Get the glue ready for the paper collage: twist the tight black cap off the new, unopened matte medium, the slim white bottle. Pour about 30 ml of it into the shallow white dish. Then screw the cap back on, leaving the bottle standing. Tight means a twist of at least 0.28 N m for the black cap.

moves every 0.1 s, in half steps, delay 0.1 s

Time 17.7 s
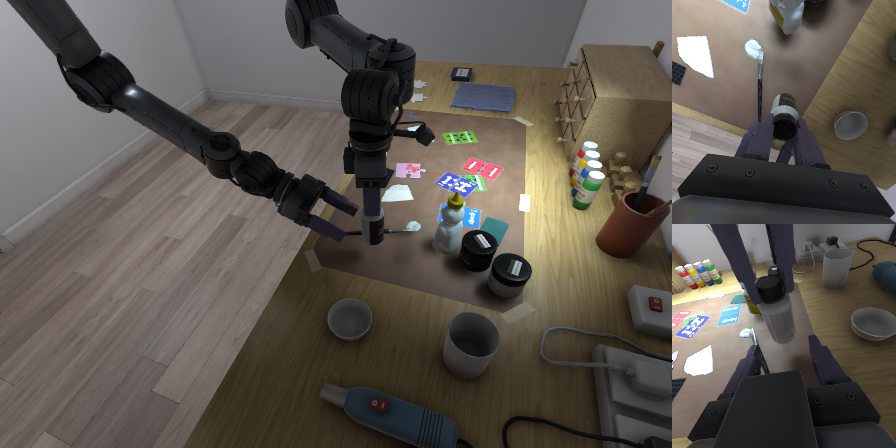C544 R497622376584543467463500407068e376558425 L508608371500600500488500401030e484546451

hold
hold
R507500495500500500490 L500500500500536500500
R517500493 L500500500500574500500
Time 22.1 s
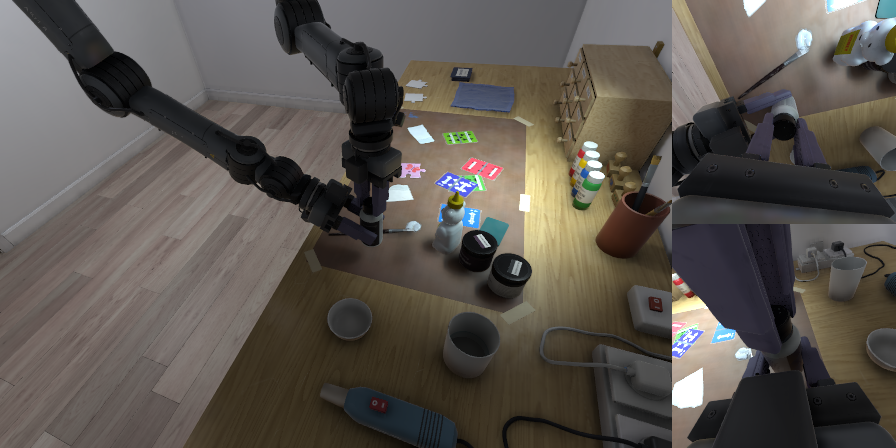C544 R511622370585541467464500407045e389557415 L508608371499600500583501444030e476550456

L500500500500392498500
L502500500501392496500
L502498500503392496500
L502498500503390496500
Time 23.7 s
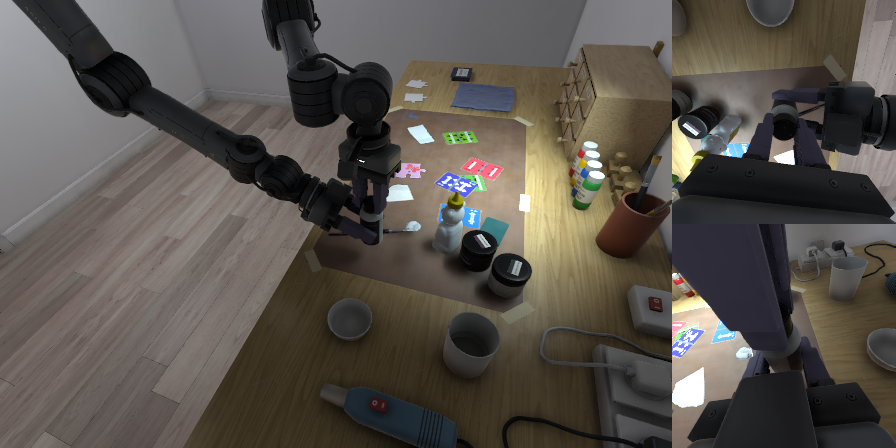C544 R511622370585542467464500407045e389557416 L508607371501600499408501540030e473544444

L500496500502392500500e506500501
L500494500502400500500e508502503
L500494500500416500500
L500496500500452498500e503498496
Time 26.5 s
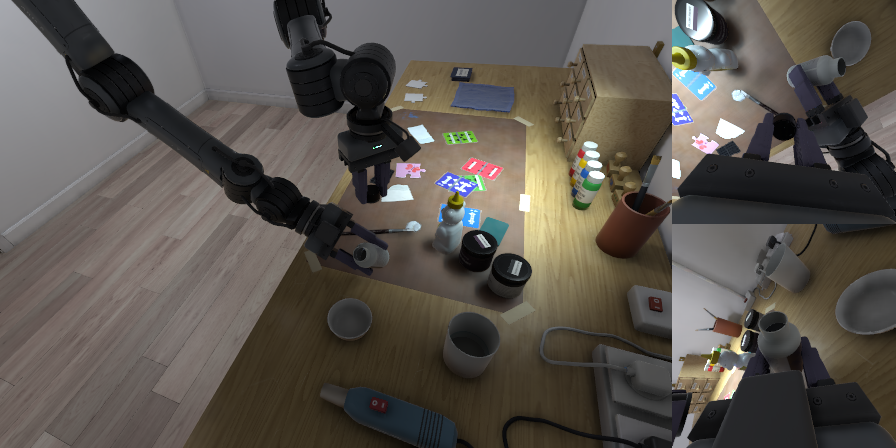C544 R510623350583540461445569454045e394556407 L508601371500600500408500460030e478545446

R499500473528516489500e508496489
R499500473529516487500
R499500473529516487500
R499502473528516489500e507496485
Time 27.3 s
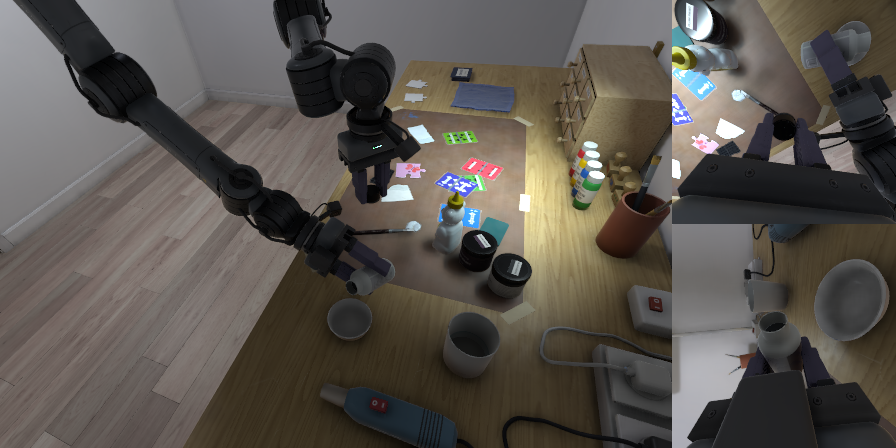C544 R510623340581542459453588498045e398554402 L508601371500600500408500460030e478545446

R499500494507504497500
hold
hold
hold
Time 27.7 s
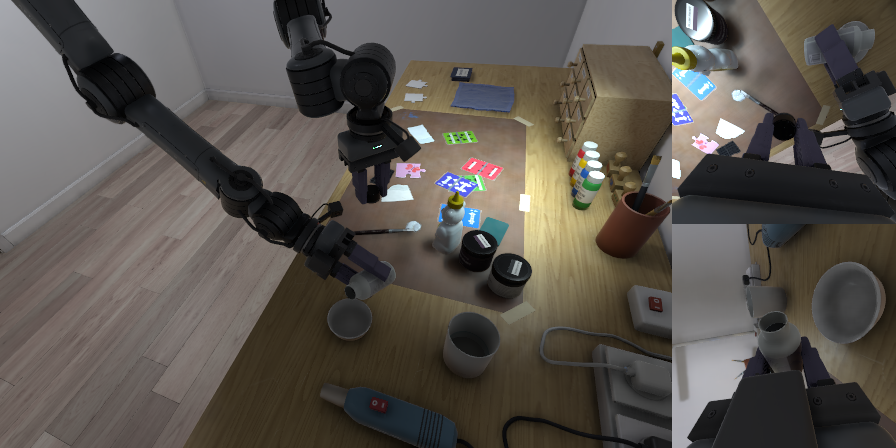C544 R510624339581542458454589502045e398554401 L508600371500600500408500460030e478544446

hold
hold
hold
hold
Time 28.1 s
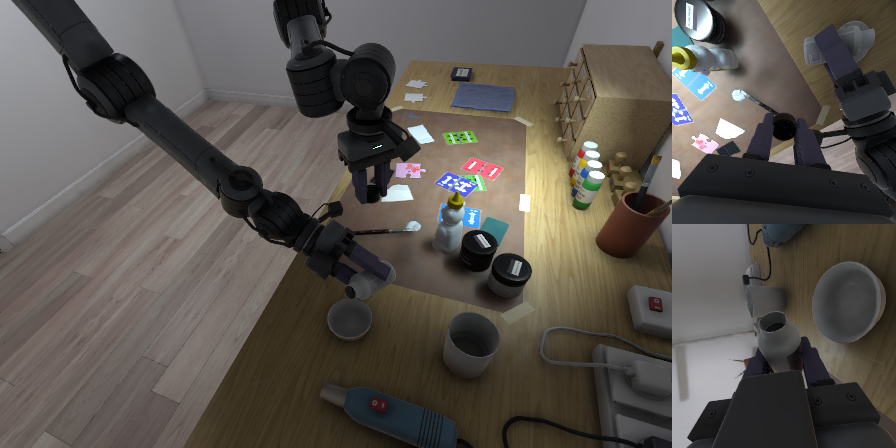C544 R510624339581542458454589502045e398554401 L508601371500600500408500460030e478545446

hold
hold
R502502500505504497500
R502502498511506494500
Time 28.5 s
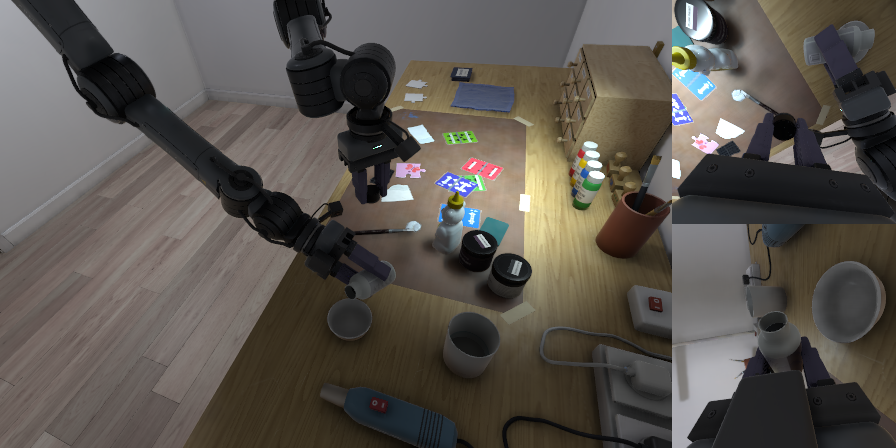C544 R510624339581542458455589503045e399553401 L508601371500600500408500460030e478545446

R503502496520510491500
R503504494524514488500e508496491
R505506495527514484500
R503504492527514484500e506496487
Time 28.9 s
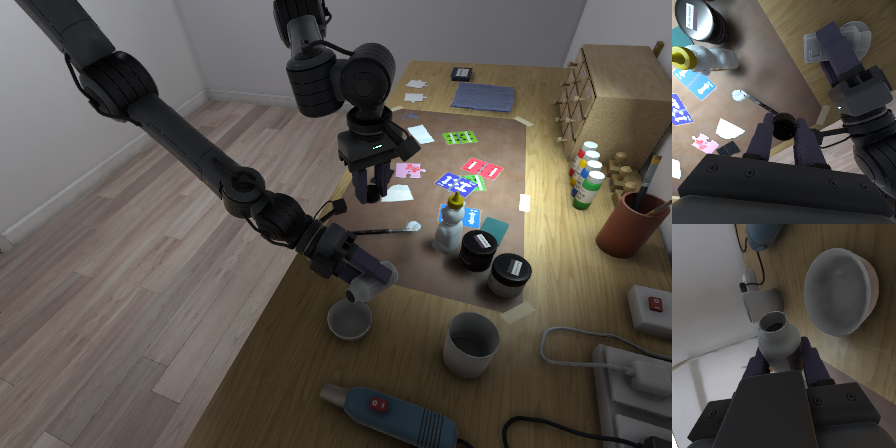C544 R511625338581542458465591523045e401552400 L508600371500600500408500460030e478544446

R503500492527514486500e505498493
R501496492527514486500e503498496
R503494492527514486500e501498496
R502494490527514486500
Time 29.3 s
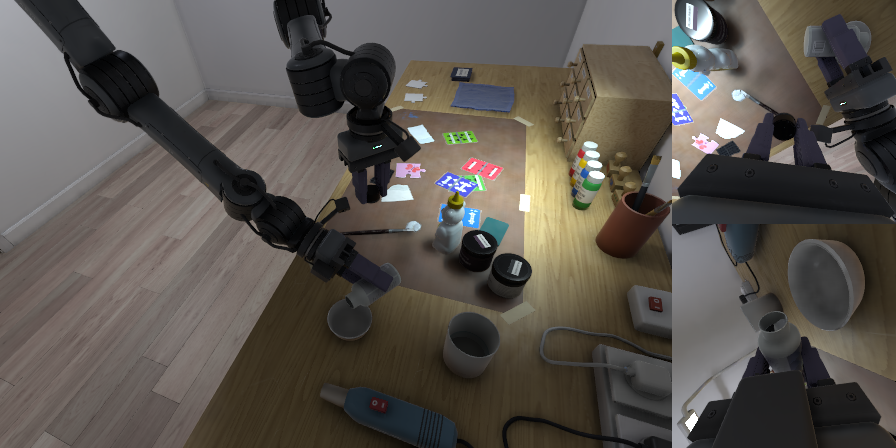C544 R511624336580542458479586547045e402552398 L508601371500600500408500460030e478544446

R501494492522512490500
R501496494516508493500
R500498498507504495500
hold
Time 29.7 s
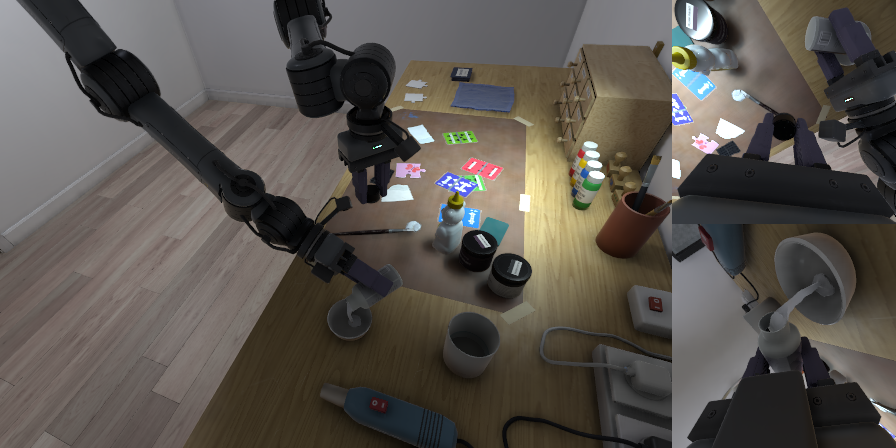C544 R511623335580542458486582556045e402552398 L508600371500600500408500460030e478545446

hold
hold
hold
hold
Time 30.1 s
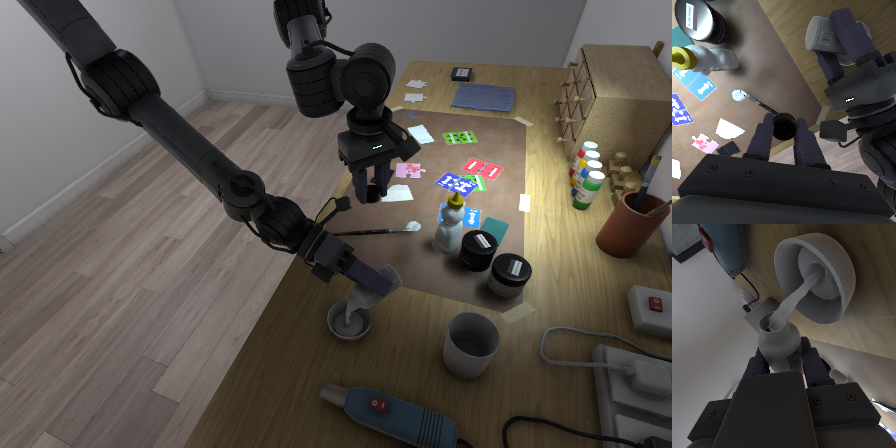C544 R511623335580542458486582556045e402552399 L508600371500600500408500460030e478545446

hold
hold
hold
hold
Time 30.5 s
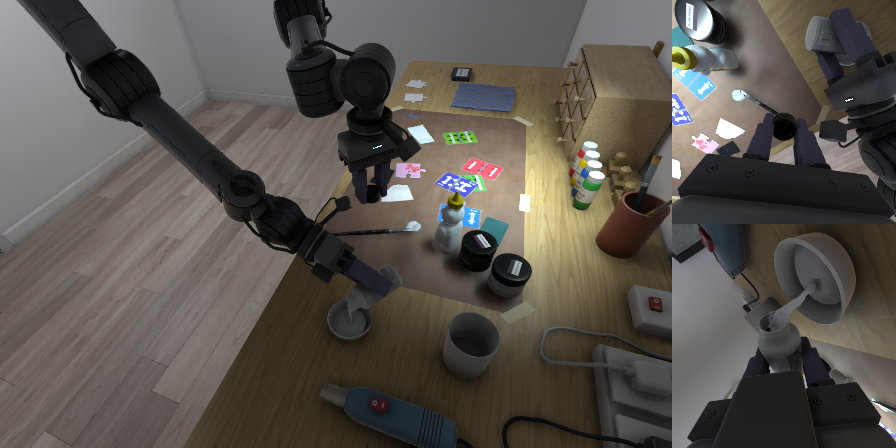C544 R511623335580542458486582556045e402552399 L508600371500600500408500460030e478545446

hold
hold
hold
hold
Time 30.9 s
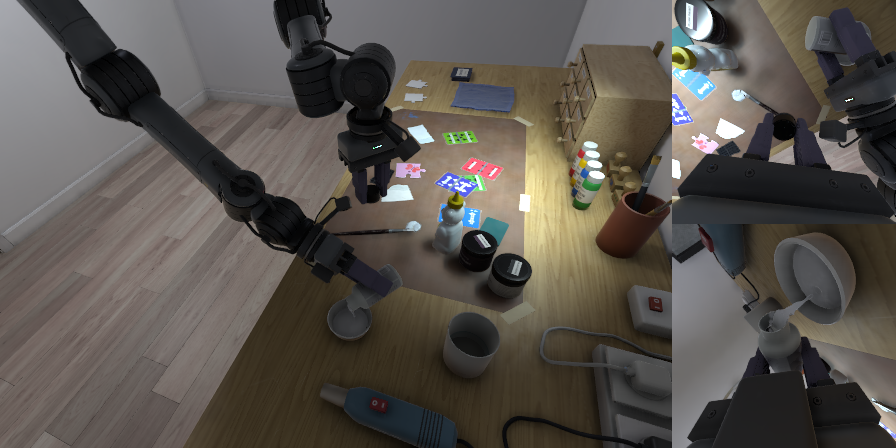C544 R511623335580542458486582556045e402552399 L508600371500600500408500460030e478545446

hold
hold
hold
hold
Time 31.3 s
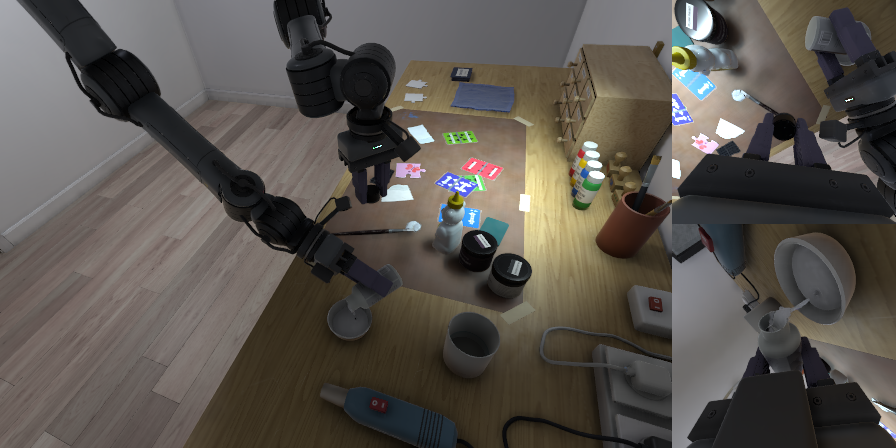C544 R511623335580542458486582556045e402552399 L508600371500600500408500460030e478545446

hold
hold
hold
hold
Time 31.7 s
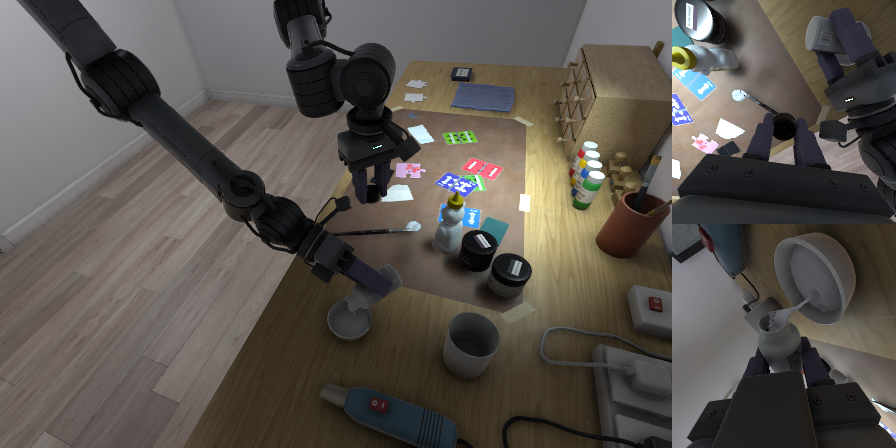C544 R511623335580542458486582556045e402552399 L508600371500600500408500460030e478545446

hold
hold
hold
hold
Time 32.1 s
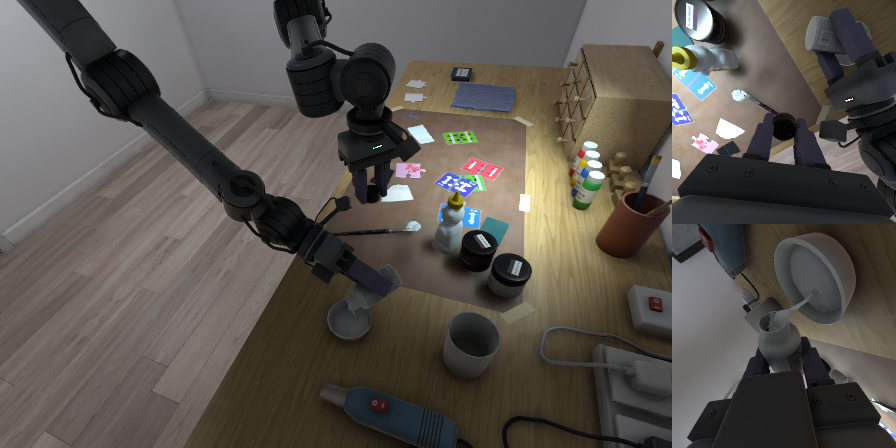C544 R511623335580542458486582556045e402552399 L508600371500600500408500460030e478545446

hold
hold
hold
R500500500498498502500
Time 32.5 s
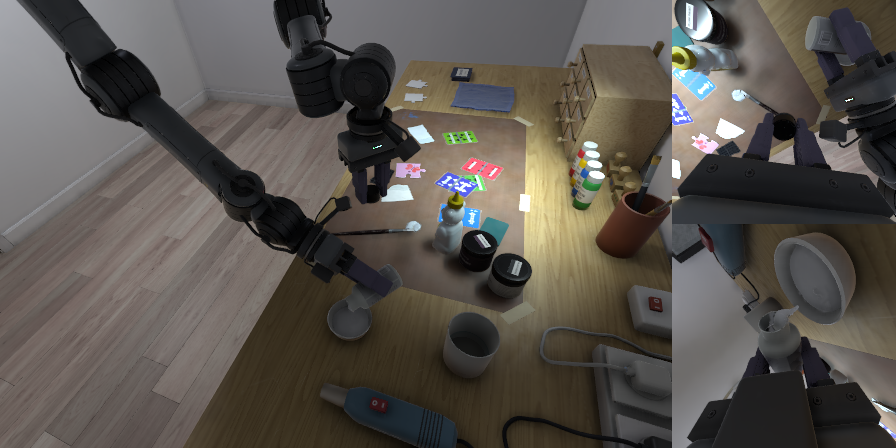C544 R511623335580542458486582556045e402552399 L508600371500600500408500460030e478545446

R500502502493496503500
R501504504487494506500
R499506506484492507500
R499508506484492509500
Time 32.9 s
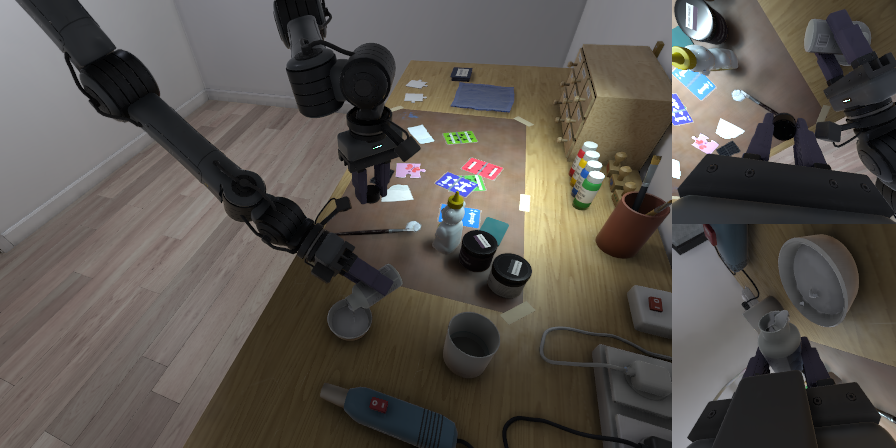C544 R511624336581542458481585548045e402552398 L508600371500600500408500460030e478545446

R497508504484492509500
R499506504482490509500
R499504506480488511500
R497500506476488512500
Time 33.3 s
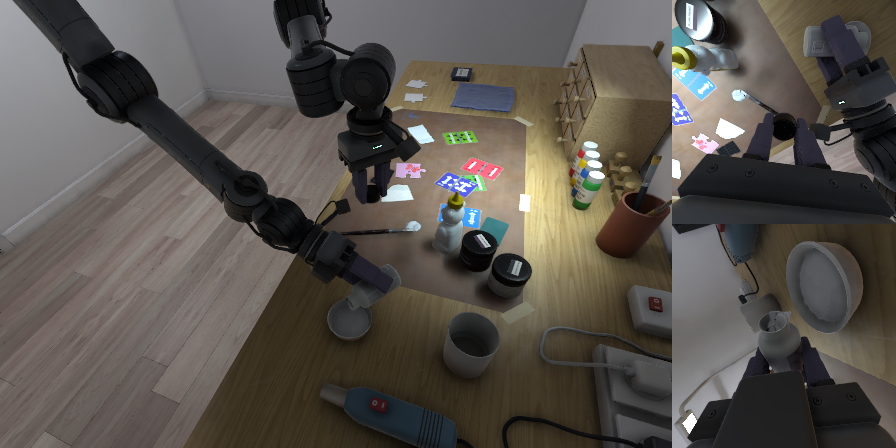C544 R511626337581542458471589534045e401552397 L508600371500600500408500460030e478545446

R495498507473486514500e483506493
R497496508471484515500e479506490
R495498503469484517500
R495496503471486515500
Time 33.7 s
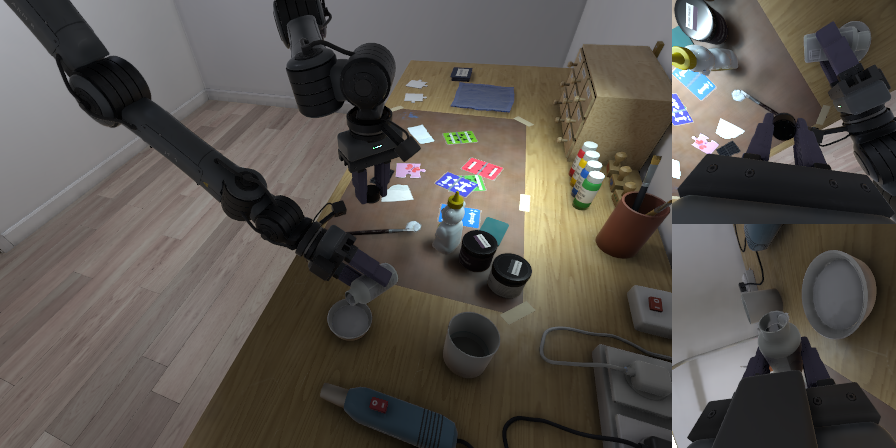C544 R510625338580542458456590507045e398553395 L508601371500600500408500460030e478545446

R493496505471486515500
R491494503471484515500
R492496501471484515500
R492494499471484515500
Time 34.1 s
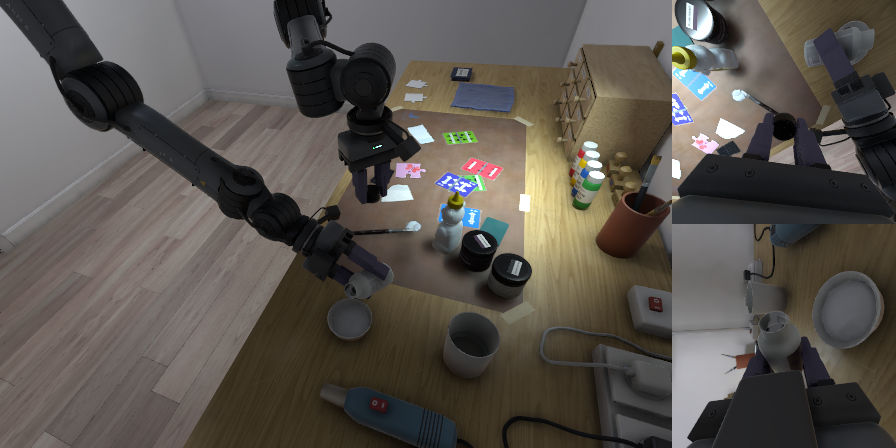C544 R509624339580542458448584485045e394554394 L508600371500600500408500460030e478545446

R492494499471484515500
R495494505469484515500
R498496514469484515500
R501496529471482513500
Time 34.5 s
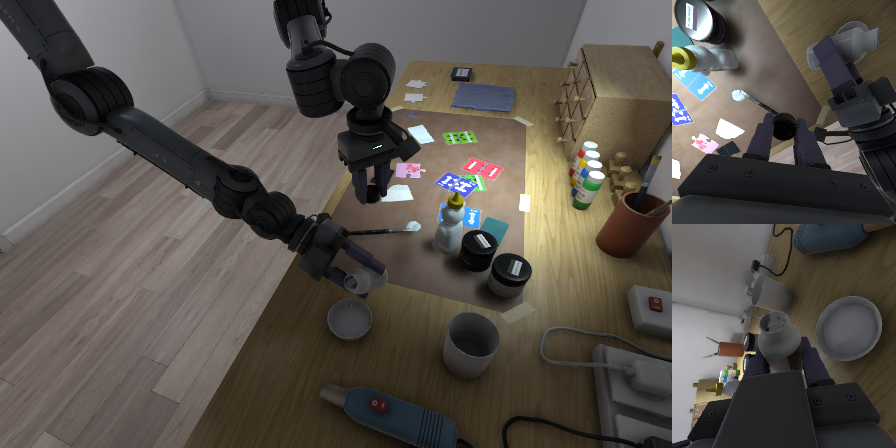C544 R507623340581542458442571459045e390555392 L508600371500600500408500460030e478545446

R504498535471482513500
R505500539471482513500
R507500542471482513500
R505498541471482513500
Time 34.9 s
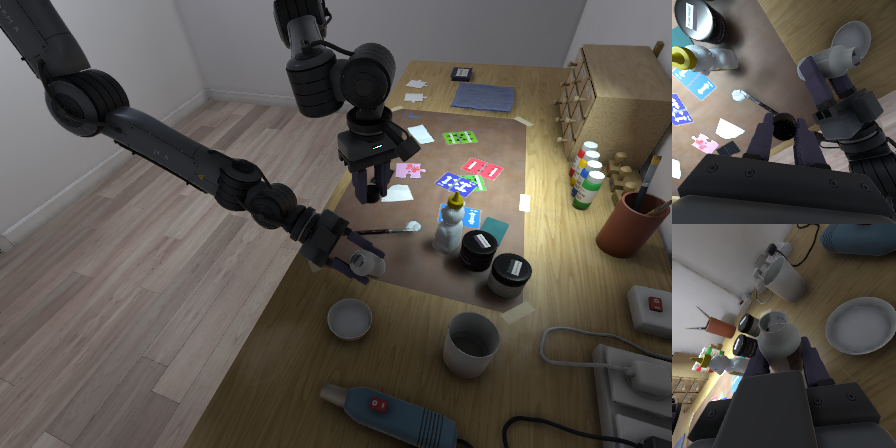C544 R508623349582541461443553437045e388555393 L508600371500600500408500460030e478545446

R505498541471482513500
R505500541471482513500
R507500542471480513500
R505500539471480513500
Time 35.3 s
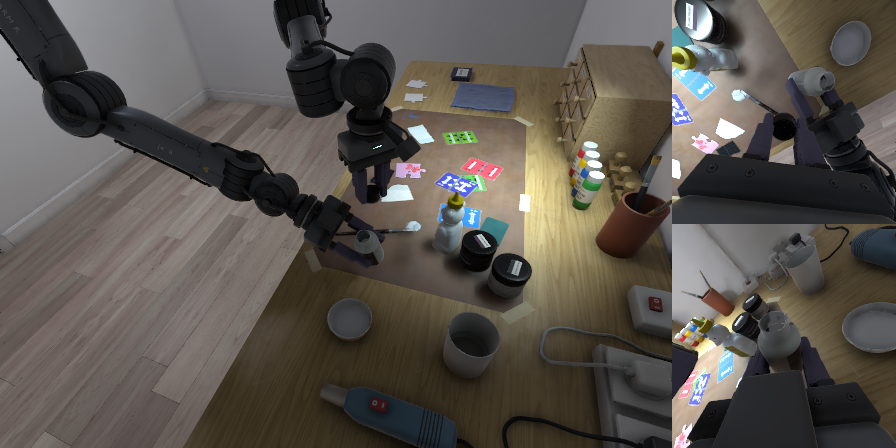C544 R510623359584541464450529418045e386556393 L508600371500600500408500460030e478545446

R505498539471482513500e497498491
R507498542471482513500
R507498540472482511500
R505500531478486510500
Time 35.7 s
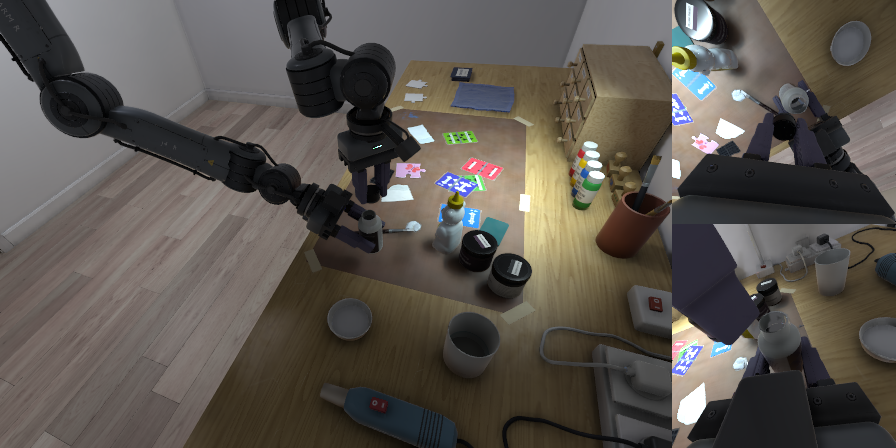C544 R511622368584542466460506408045e386555392 L508600371500600500408500460030e478545446

R502500523484490507500
R502500513491494503500
hold
hold
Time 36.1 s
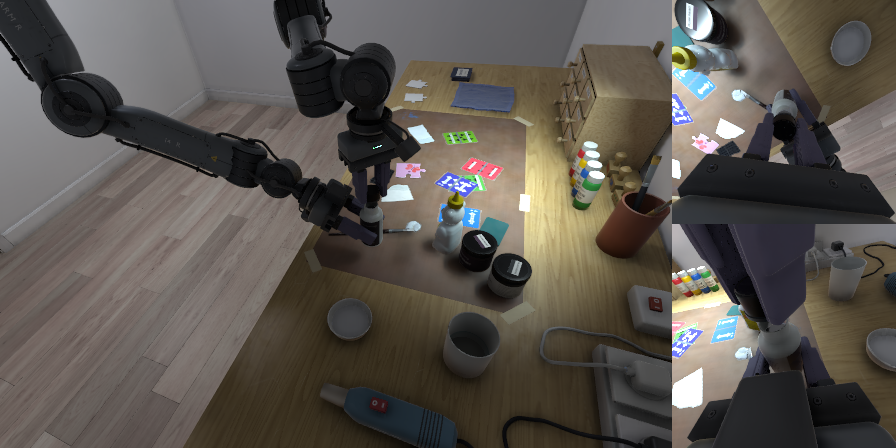C544 R511622370585542467464500407045e387555392 L508600371500600500408500460030e478545446

hold
hold
hold
hold
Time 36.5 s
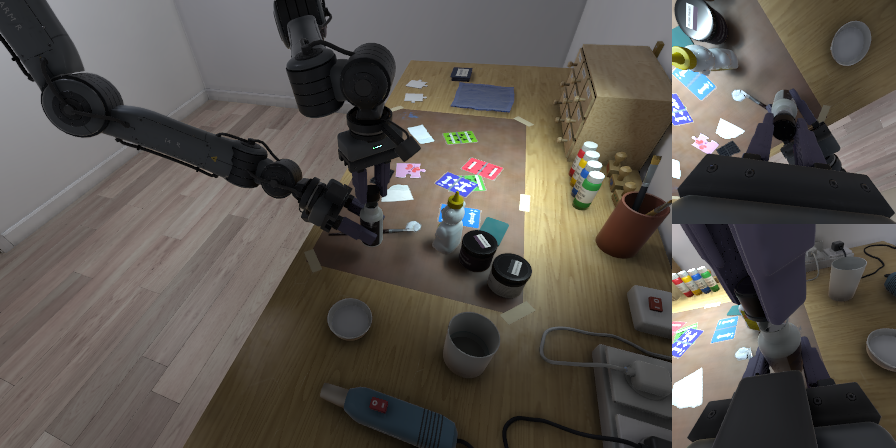C544 R511622370585542467464500407045e387555392 L508600371500600500408500460030e478545446

hold
hold
hold
hold
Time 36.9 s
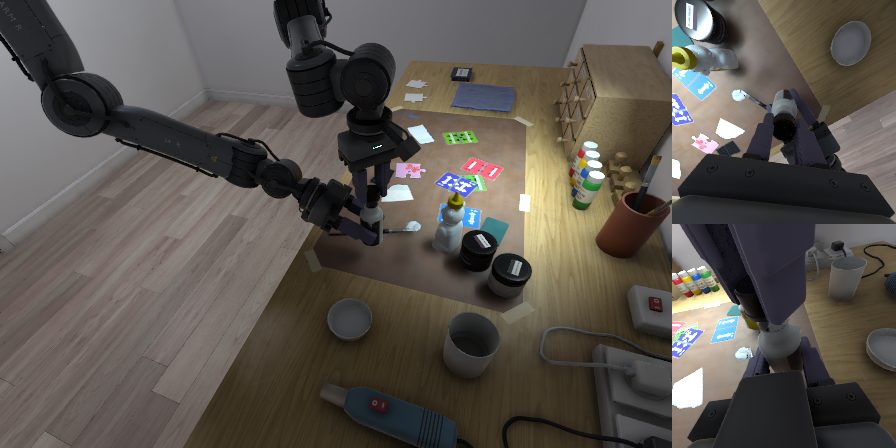C544 R511622370585542467464500407045e387555392 L508600371500600500408500460030e478545446

hold
hold
hold
hold
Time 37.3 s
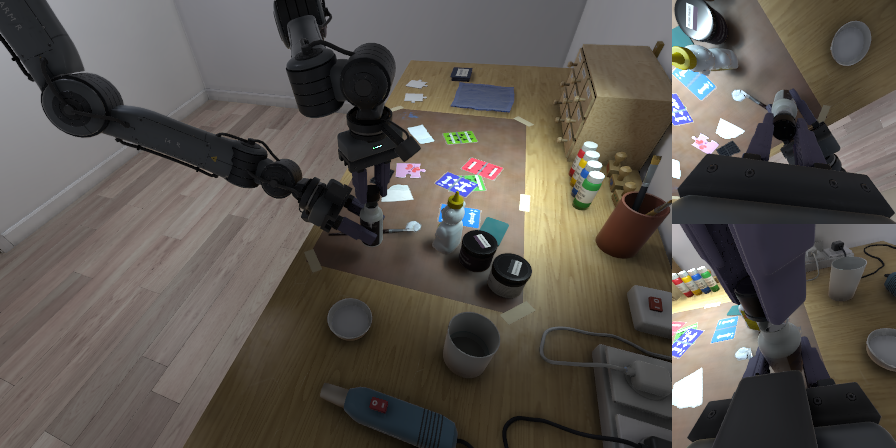C544 R511622370585542467464500407045e387555392 L508600371500600500408500460030e478545446

hold
hold
hold
hold
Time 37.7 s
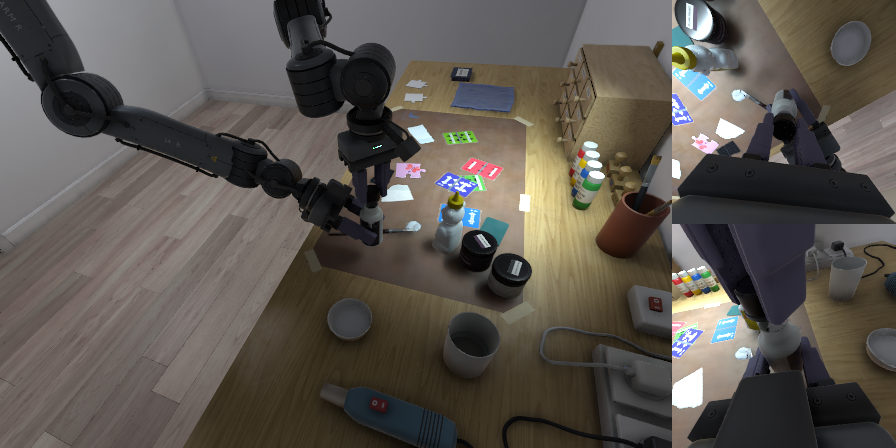C544 R511622370585542467464500407045e387555392 L508600371500600500408500460030e478545446

hold
hold
L500508500
L498514500
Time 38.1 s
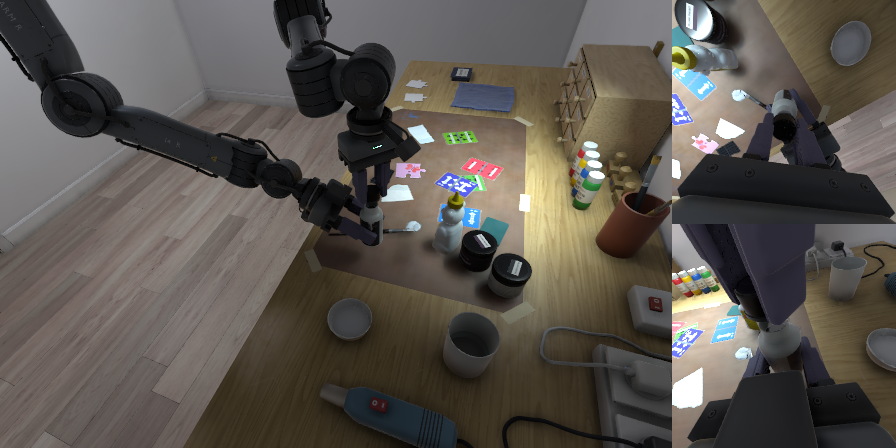C544 R511622370585542467464500407045e387555392 L508601371500600500408500460030e478545446

L498520500
L500520500
L500520500
L502520500
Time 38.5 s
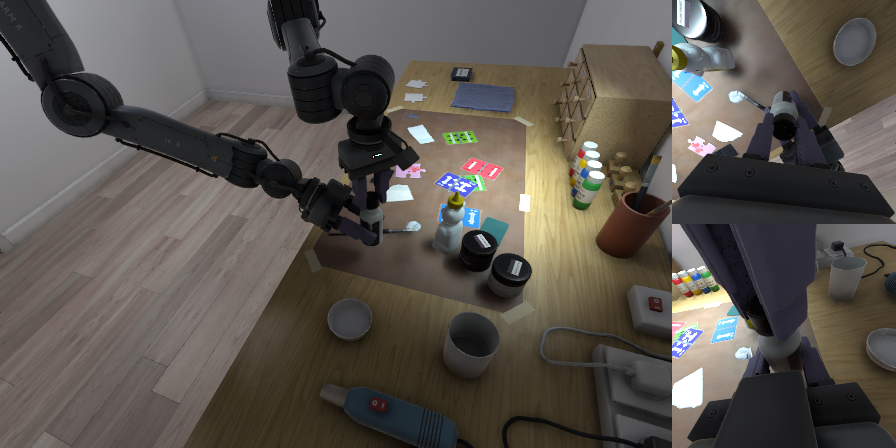C544 R511623370585542467464500407045e387555392 L508605371500600500408500460030e474545445

L500516500
L498510500
L500506500
hold
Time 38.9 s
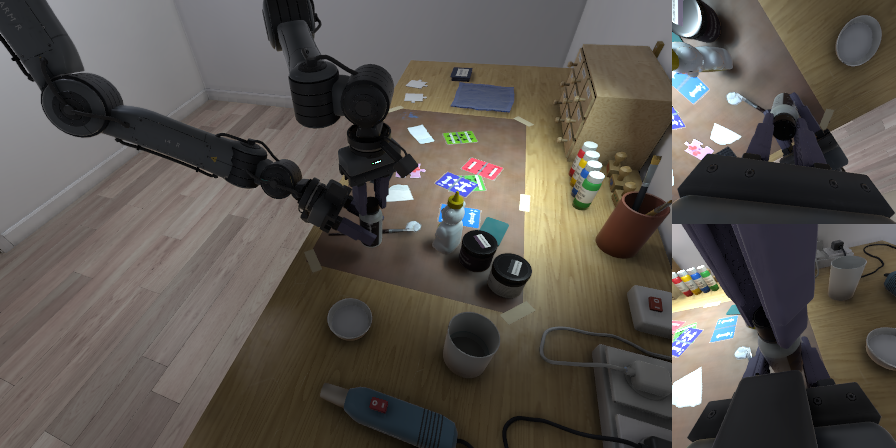C544 R511623370584542467464500407044e387555392 L508608371500600500408500460030e473544444

hold
hold
R500496500
hold
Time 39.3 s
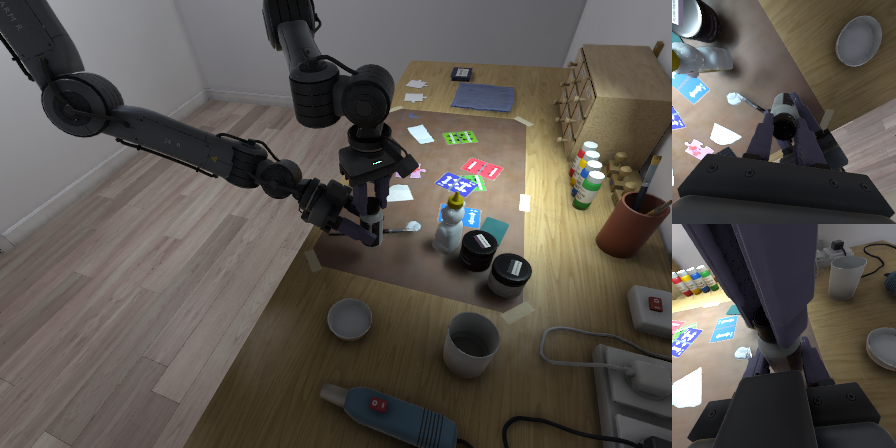C544 R511623370585542467464500407044e387555392 L508608371500600500408500460030e473544444

hold
L500504502
hold
hold
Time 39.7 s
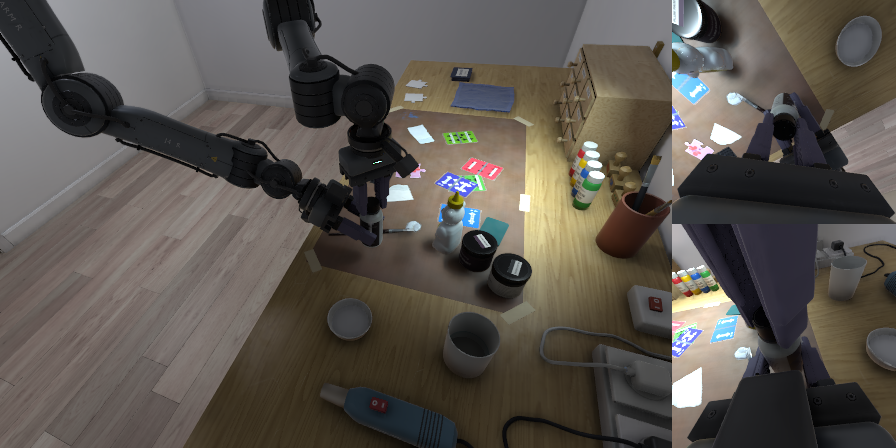C544 R511623370585542467464500407044e387555392 L508607371500600500408500460030e473544444

L500504502500534500500
L500504502500570500500
L500506502500592500500
R500498500500500500500 L500506502500604500500
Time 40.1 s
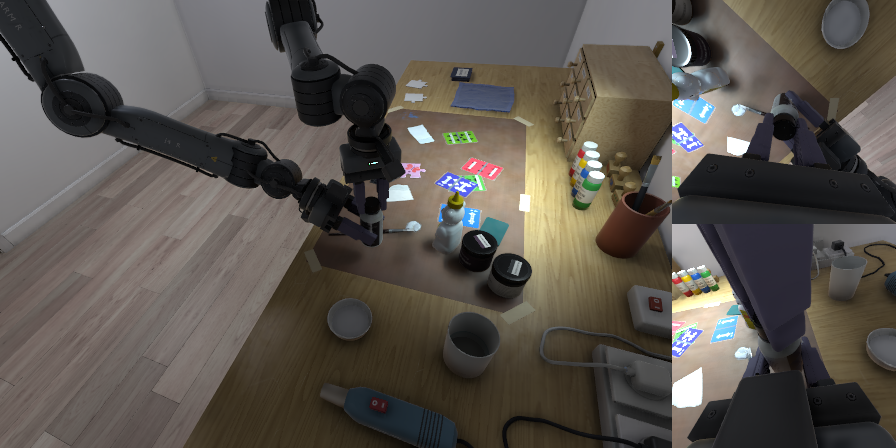C544 R511623370585542467464500407044e387555392 L508607371501600500400501503030e474547448

L500504502500610500500
L500504502502612500500
L500506502502612500500
L500504502502612500500
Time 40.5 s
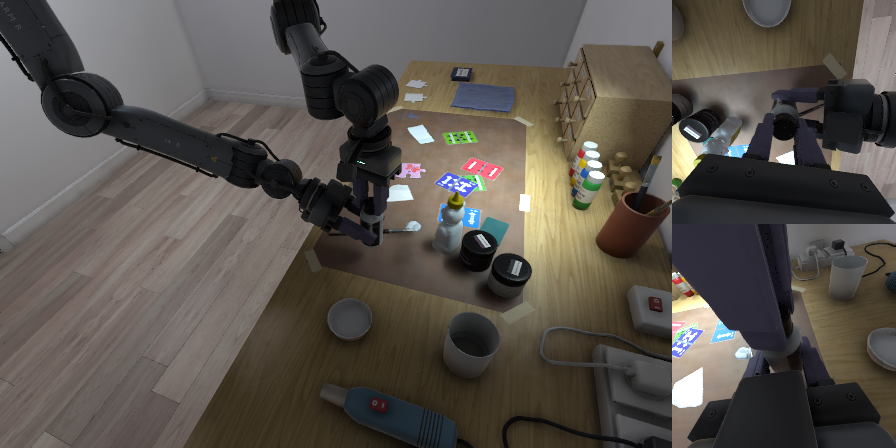C544 R511623370585542467464501407044e387555391 L508608371500600500435500576030e475549453

L499504504500612500500
L499506504502612500500
L500506502502610498500
L502504500502612498500
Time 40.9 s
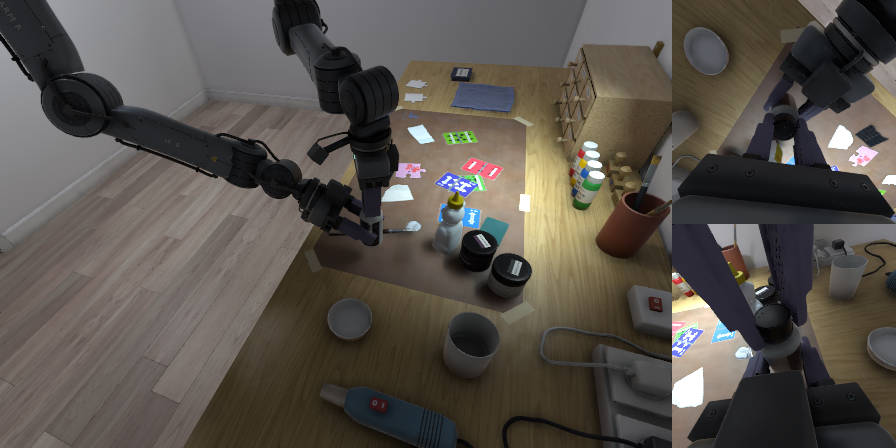C544 R511623370585542467464501407044e387555392 L508608371500600499513501599030e475551456

L502504502502612498500
L502504502500610498500
L500504502500610498500
L500504502502612498500
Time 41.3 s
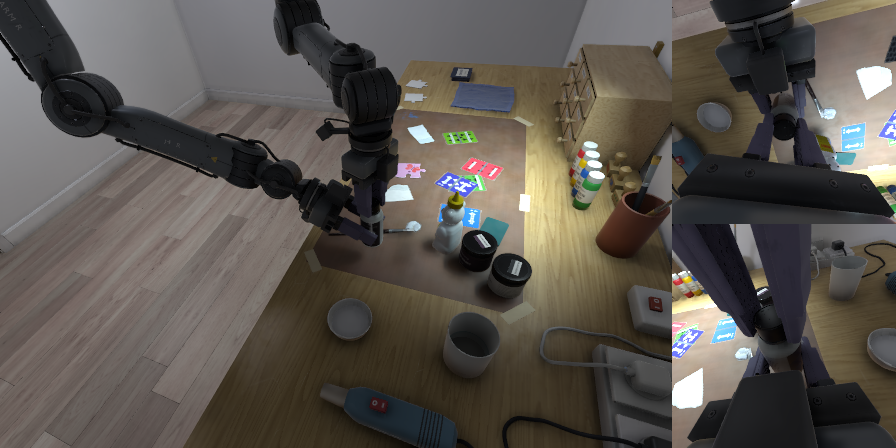C544 R511623370585542467464501407044e387555392 L508608371499600499582501557030e476551456

L500504502502612498500
L502504500500612498500e520490487
L502504500500612498500
L502502500500612498500
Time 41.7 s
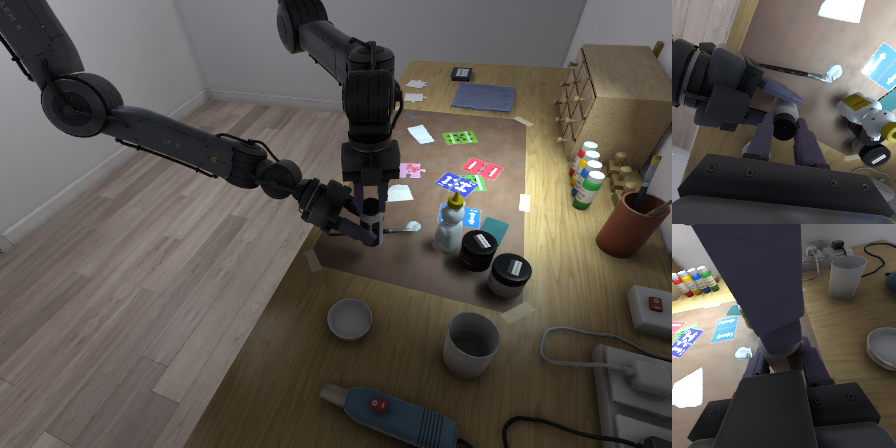C544 R511623370585542467464500407044e387555392 L508608371499600500597500477030e480549453

L500502502500612498500
L500504502500612498500
L500504500500610498500
L502502500500610500500
